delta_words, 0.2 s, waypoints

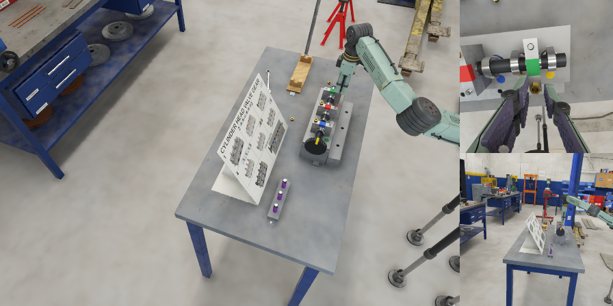R 439 925 1029, 0 100 0, 47 0 88, 21. Base. Camera 1107, -2 80 60, 100 3 0

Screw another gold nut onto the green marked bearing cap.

R left 1 away 1 ccw 29 B500500500
